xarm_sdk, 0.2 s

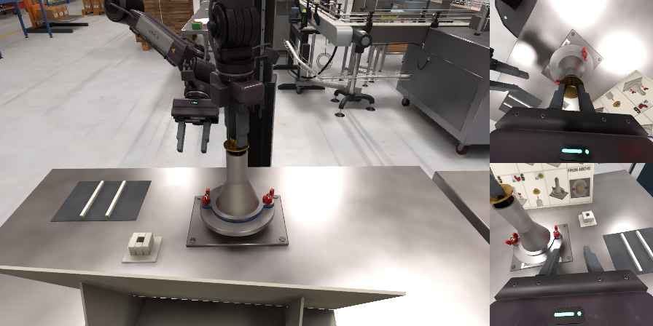R 447 -84 918, 76 6 -64, 8 -100 0, 47. L 535 42 1002, 0 0 -100, 72 69 0, 25. Base. Camera 1079 142 1296, -83 -13 -54, -15 99 0
right.set_servo_cartesian([446.7, -83.7, 917.7, -179.8, -50.0, 4.4])
right.set_gripper_position(363)
left.set_servo_cartesian([534.6, 42.3, 1002.0, -180.0, -0.2, 134.0])
left.set_gripper_position(195)
base.move(0.0, 0.0, 0.0)

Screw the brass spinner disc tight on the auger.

right.set_servo_cartesian([446.5, -84.1, 917.8, -179.9, -50.0, 4.5])
left.set_servo_cartesian([534.5, 41.6, 1002.2, -179.9, -0.2, 107.5])
left.set_gripper_position(1)
base.move(0.0, 0.1, 0.0)
